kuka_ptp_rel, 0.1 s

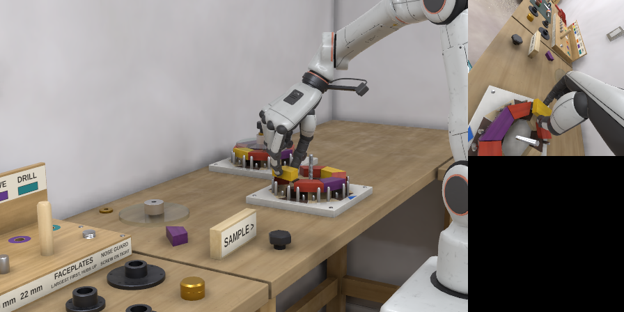R joints 33 10 103 15 79 -144, 552 -176 93, 18 -15 -97, 37 93 -8, 15, tips 21 42 176, 21 92 178, 9 64 89, -15 61 79, -31 60 72. Torso joints 398. Base. Camera -227 1308 503, 52 -83 -22, -85 -53 -1

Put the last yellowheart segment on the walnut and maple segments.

PTP_REL {A1 -0.02, A2 0.19, A3 0.10, A4 0.19, A5 -0.30, A6 -0.07}
GRIP(0.0)
